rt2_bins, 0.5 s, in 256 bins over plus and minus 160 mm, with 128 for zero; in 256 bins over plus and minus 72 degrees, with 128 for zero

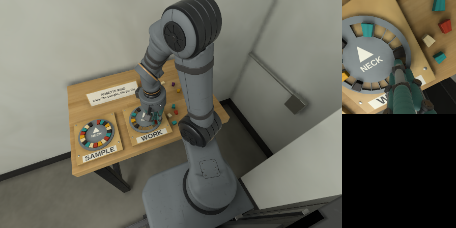R 406 58 33, 0 0 -100, 21 -98 0, 17. Base. Head -22 56. Camera 6 142 681, 52 -21 -83, -37 -93 0

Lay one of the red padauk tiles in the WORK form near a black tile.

0 128 128 128 128 128 128 191 128 128 128 128 128
